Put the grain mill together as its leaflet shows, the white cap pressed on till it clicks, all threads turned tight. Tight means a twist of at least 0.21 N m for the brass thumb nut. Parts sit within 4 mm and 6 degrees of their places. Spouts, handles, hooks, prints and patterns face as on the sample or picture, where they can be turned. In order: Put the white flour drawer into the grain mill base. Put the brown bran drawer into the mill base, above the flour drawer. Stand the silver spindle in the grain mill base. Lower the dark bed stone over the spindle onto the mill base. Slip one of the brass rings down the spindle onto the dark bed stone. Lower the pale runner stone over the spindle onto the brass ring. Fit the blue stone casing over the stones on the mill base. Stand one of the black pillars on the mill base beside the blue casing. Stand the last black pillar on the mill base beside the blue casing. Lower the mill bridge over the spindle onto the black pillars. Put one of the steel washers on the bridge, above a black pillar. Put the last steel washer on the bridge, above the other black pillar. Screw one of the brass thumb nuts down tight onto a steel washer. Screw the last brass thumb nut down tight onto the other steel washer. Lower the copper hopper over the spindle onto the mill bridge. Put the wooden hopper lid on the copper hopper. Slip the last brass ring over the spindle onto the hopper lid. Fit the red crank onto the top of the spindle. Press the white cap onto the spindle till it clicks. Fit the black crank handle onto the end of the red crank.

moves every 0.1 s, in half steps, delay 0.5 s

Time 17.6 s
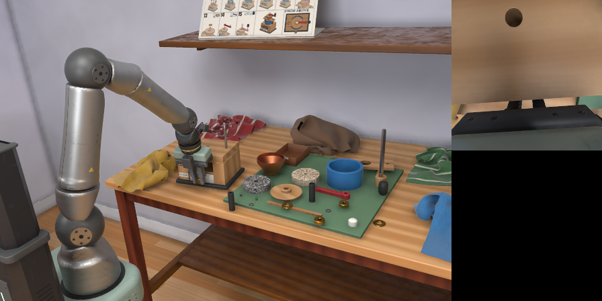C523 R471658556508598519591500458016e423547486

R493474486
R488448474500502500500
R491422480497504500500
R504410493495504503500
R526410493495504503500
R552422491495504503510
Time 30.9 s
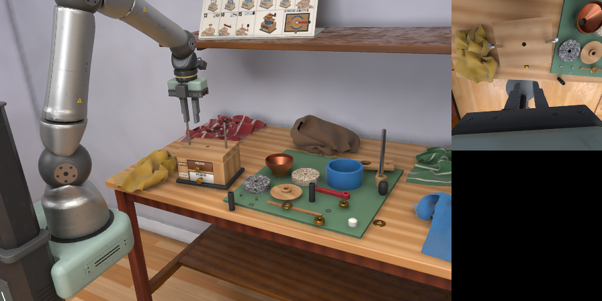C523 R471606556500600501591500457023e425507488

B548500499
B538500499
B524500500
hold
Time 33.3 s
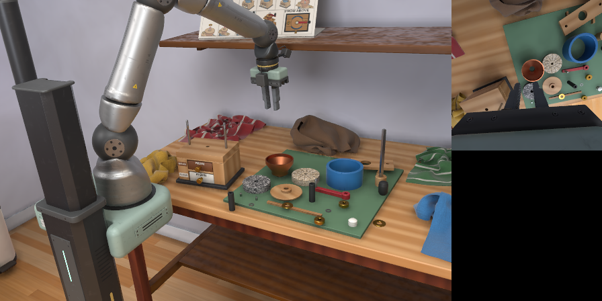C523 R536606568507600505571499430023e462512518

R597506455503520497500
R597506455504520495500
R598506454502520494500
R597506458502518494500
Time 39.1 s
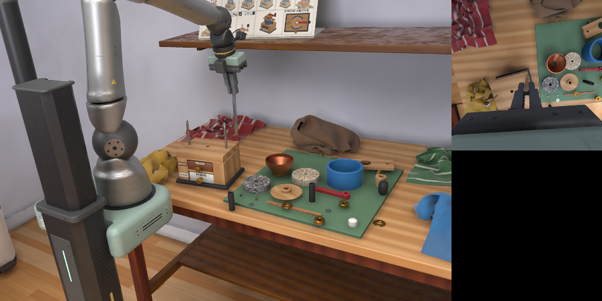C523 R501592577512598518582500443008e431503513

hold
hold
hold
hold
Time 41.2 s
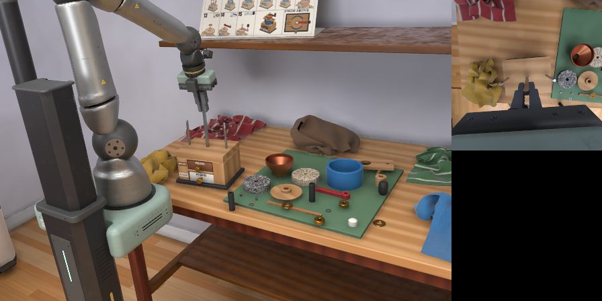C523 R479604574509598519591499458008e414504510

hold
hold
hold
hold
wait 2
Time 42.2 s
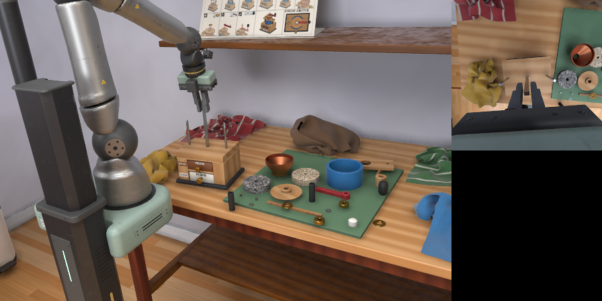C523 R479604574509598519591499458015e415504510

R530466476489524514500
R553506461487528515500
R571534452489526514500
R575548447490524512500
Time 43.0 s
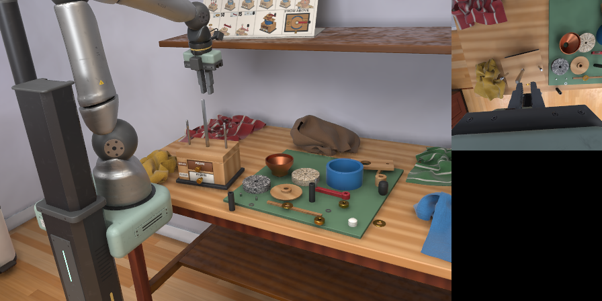C523 R485590569502599510582504442015e416504511

R549580463487530515540e608530501
R540586471487530515540
R530592476486530514540
R521598484486530514540
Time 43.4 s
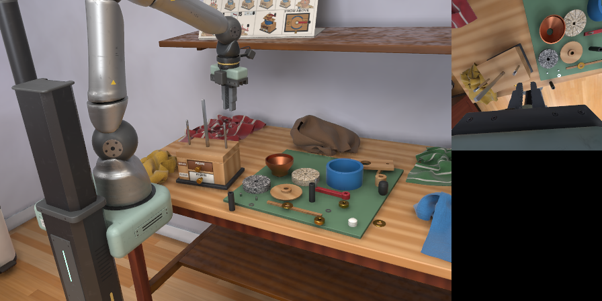C523 R501602558493600502569507428015e436504513

R513602487489528514514
R508602491490526512500
R504590495491520511500
R501570498494514508500
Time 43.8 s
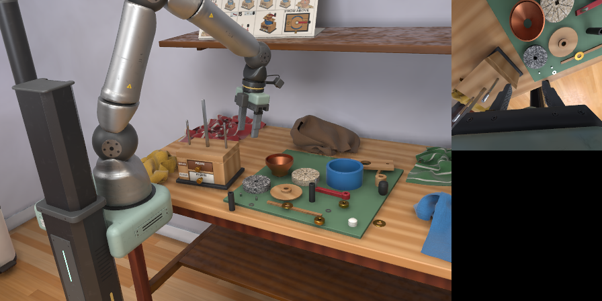C523 R512620549480598496549507413060e460511513

R500538500497508503500
hold
R498500499
hold
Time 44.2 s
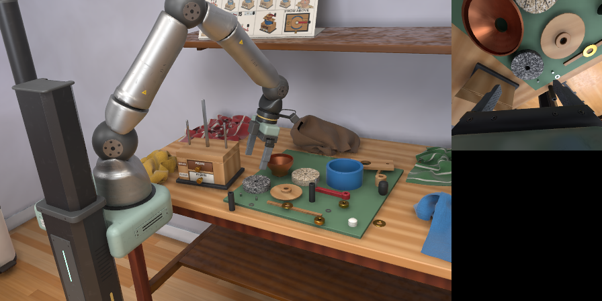C523 R516642546468594493529502404104e480522517

hold
hold
R500518500e514512499
R500538500499498502500e524524502
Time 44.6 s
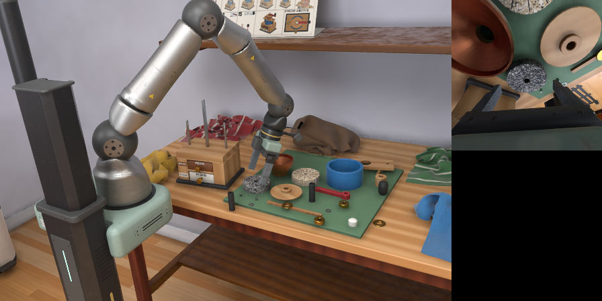C523 R516652546464593492522500402104e487528520

R502538501e523524506
R499528502e515516504
R500514500
hold
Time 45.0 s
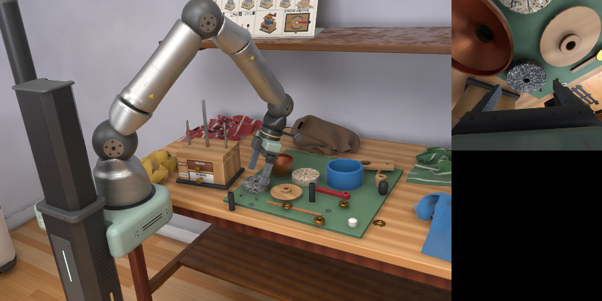C523 R516652546464593492522501402104e487528519

R500500500
R500500500498500499460
R500500500500500500460
R500500500500500500460
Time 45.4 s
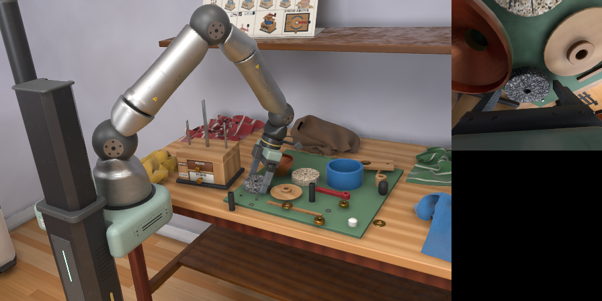C523 R516659546463593491523500403104e492533520

R500500500500502500490
R500500500500500500490
R500500500500500500490
hold
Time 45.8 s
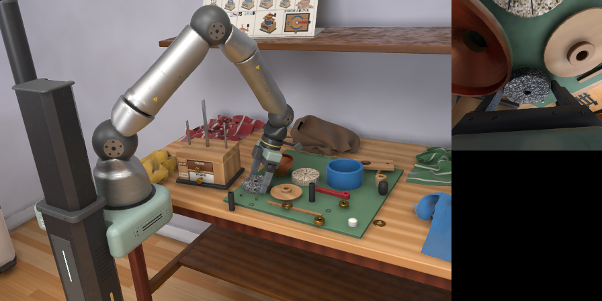C523 R516660546464593491523499403085e492533520

hold
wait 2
R500468500500494500500
R501436498500486500500
R500412497500482500500
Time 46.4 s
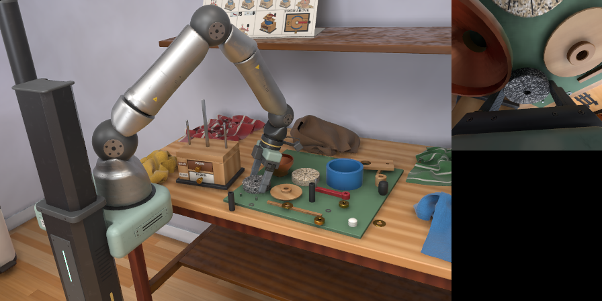C523 R516660546463593491523499403085e492533520

R501400498500478500500
R500394500500476500500
R497394500500474500500
R492398504499474502500
R483400512499474502500
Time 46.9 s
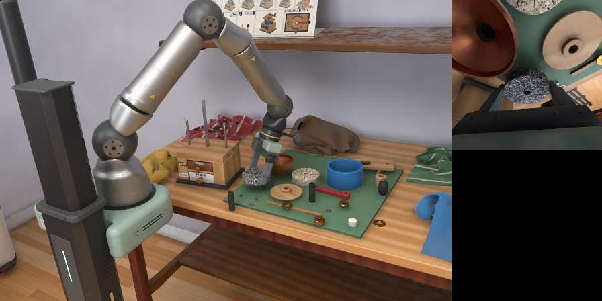C523 R516651546464593489529499404085e488529520

R475404521500474500500
R467408527500474500500
R458416532500474500500
R450422539499474502500
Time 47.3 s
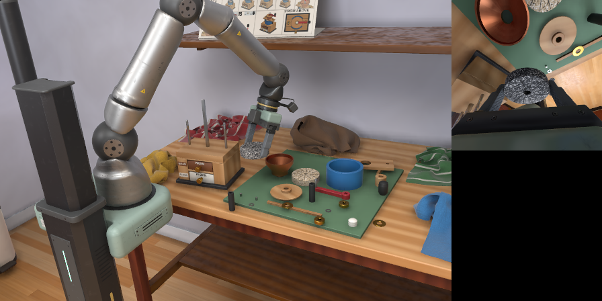C523 R516628546468593482547500412085e475519518

R443428544499478502500
R441434547502480501500
R436440549502478501500
R433450553500476500500
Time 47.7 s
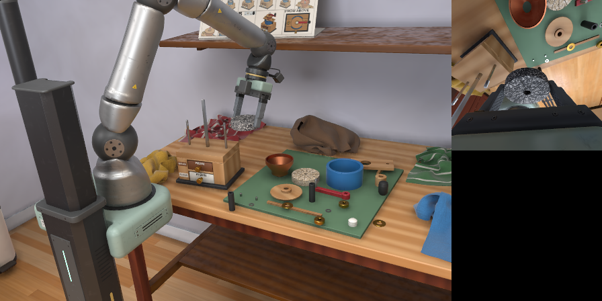C523 R509607551472593476563499423085e462512518

R433472556500474500500
R434496552499472502500
R448520540499476502500e504502508
R466530529500482500500
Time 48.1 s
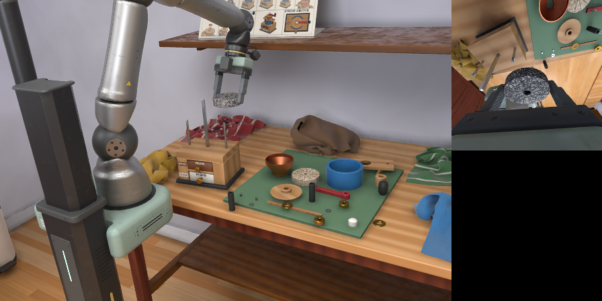C523 R497592560476593472576500435085e450507518

R485520511
R495506503
hold
hold
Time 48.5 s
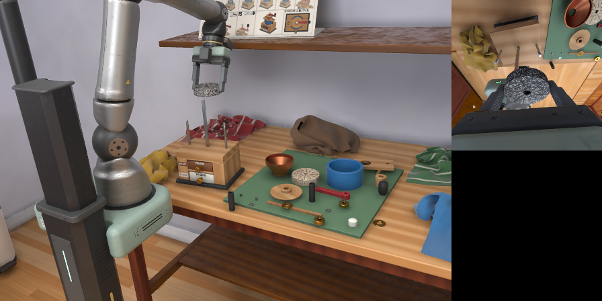C523 R482588572482593467588499452085e443506520

R500502500500498500500
R500506500
R500508500
R500512500
R500526500
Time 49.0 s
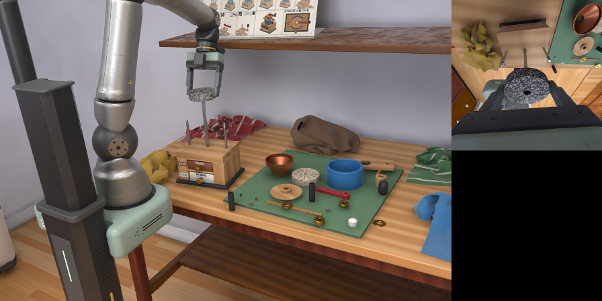C523 R479592574484593466590500457085e445507521

R500542500
R500558500
R500570500
R502574501
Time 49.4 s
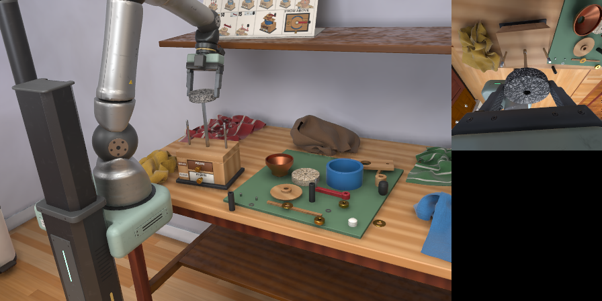C523 R479593574485593466590500457085e445507521

R499572502
R498572499
R500572500
R502566501
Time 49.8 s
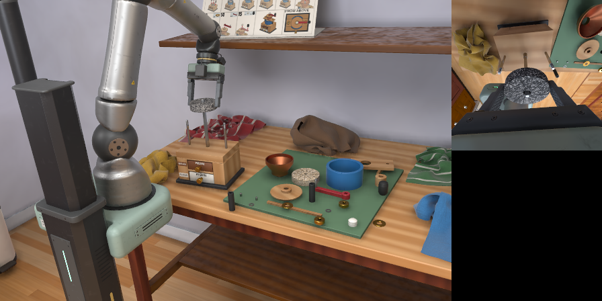C523 R479603574484593466590500457085e449508523

R499556502
R500538500e528516513
R500522500
hold
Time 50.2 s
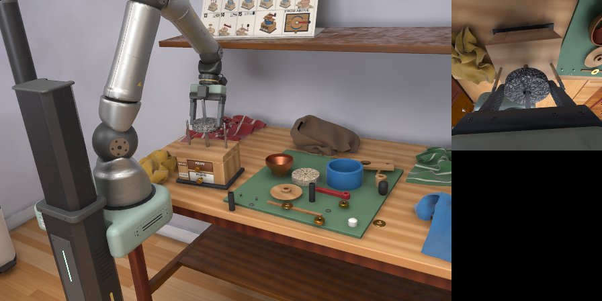C523 R479619574484593466590500457085e457512528

hold
R500498500
hold
R500500500499500502510
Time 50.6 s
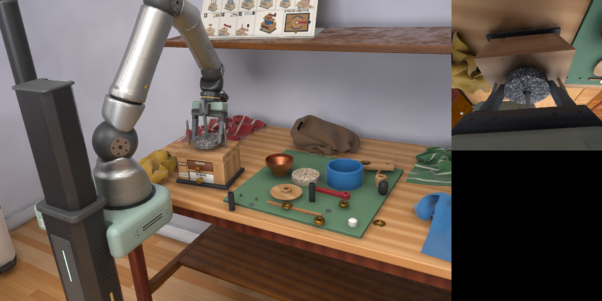C523 R479632575485593466590499457085e464516533

R500500500500500500509
hold
hold
hold
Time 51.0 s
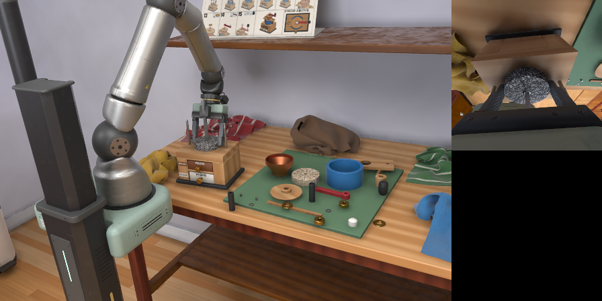C523 R479633575485593466590500457085e465516533

hold
R498466499499498502500
R500432500499496502500
R501408498498490499500
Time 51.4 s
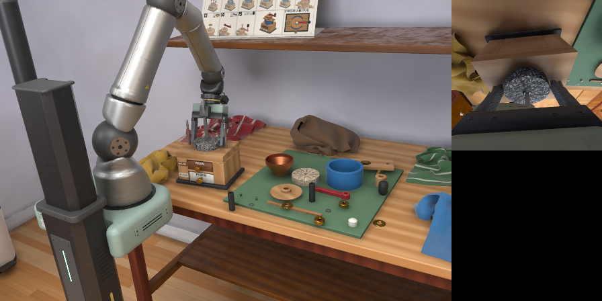C523 R479633575485593466590499457094e465516533

R503398497498484499500
R502394488497480500500
R505402473497478500460
R510440441497476500460
R511484411496476502474
